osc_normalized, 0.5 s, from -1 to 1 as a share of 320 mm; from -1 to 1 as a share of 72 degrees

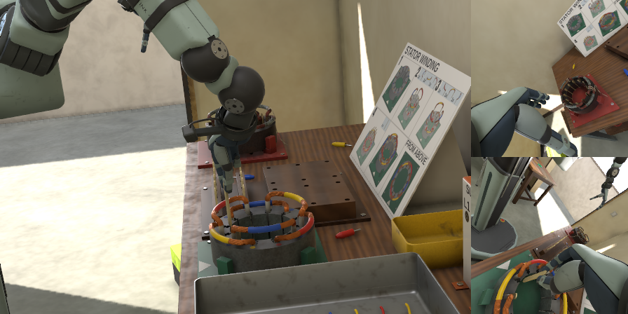R 320 -430 161, -1 0 -100, 9 100 0, 1, tips 12 29 105, 13 48 105, 6 36 61, -8 34 54. L 424 234 298, 1 0 -100, -100 0 -1, 81, tips 13 10 103, 18 -89 104, 3 -89 105, -11 -90 102. Base. Camera -48 -1507 574, 32 89 -31, 92 -37 -10

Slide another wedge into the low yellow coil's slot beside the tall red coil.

[-0.016, -0.005, -0.033, 0.000, 0.000, 0.000, 1.00, 0.002, -0.001, 0.003, 0.000, 0.000, 0.000, 0.000, 0.000, 0.000, 0.000, 0.000, 0.000, 0.000, 0.000, 0.000, 0.000, 0.000, 0.000, -1.00, 0.000, 0.000, 0.000, 0.000, 0.000, 0.000, 0.000, 0.000, 0.000, 0.000, 0.000, 0.000, 0.000, 0.000, 0.000]
